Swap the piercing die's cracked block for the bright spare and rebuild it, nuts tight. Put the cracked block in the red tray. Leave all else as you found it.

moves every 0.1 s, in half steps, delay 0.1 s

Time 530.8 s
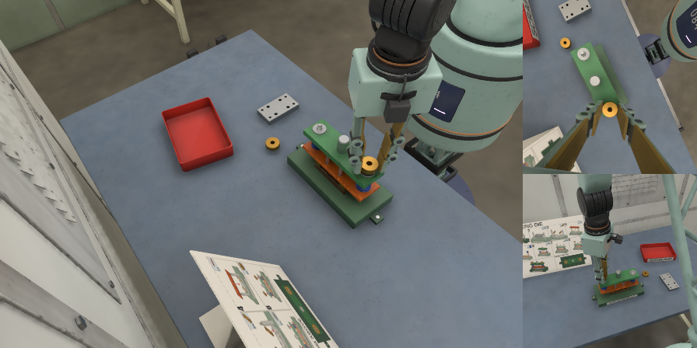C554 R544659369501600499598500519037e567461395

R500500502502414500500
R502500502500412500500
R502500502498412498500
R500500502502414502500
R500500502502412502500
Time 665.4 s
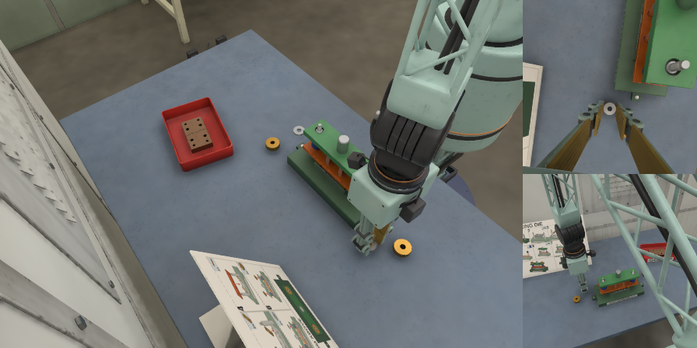C554 R545687341500600499581501559030e560485363

R497408532
R497410547
R498414557
R497422565
R497428571
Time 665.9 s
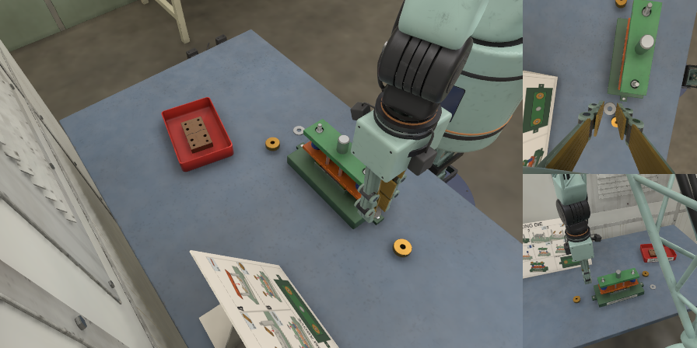C554 R545664352499600498581502559030e568466385

R497442571
R497456565
R495484551
R498506538
R498520520
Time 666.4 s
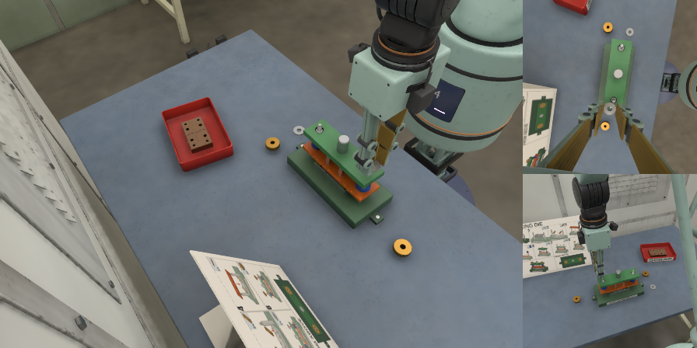C554 R544653367500600498581501559030e572458399

R499518510
R500512502
hold
R500500500500498500500
hold
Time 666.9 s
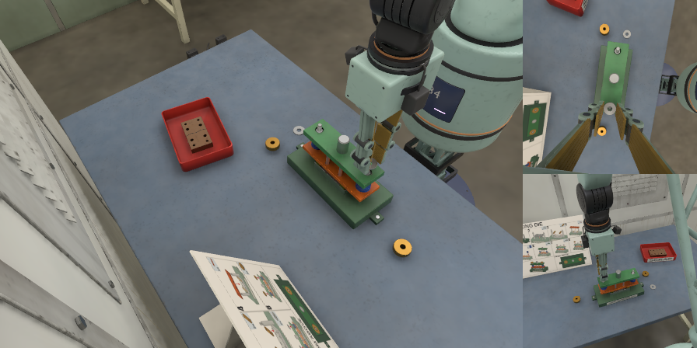C554 R544656369500600500581500559030e569460397

hold
hold
R502504500
R502508500
R500512500
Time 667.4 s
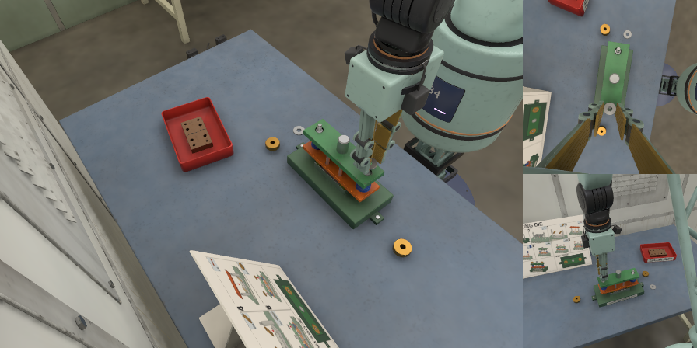C554 R544656369500600500580500560030e569460397

R500512500
R500512500
R500510500
R500510500
R500512500
